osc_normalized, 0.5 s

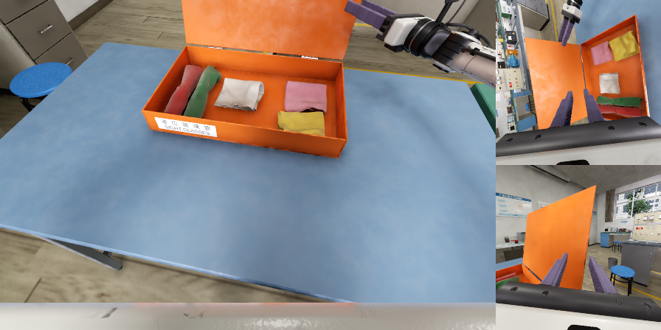R 819 -286 209, 85 52 0, 51 -84 -18, 53. L 633 31 383, 60 -33 -73, -73 15 -66, 27. Base. Head 0 55. Camera 142 0 462, 57 0 -82, 0 -100 0

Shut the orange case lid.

[0.068, 0.038, 0.001, 0.000, 0.000, 0.000, 0.17, 0.000, 0.000, 0.000, 0.000, 0.000, 0.000, 0.58, 0.000, 0.000, 0.000, 0.000, 0.000]
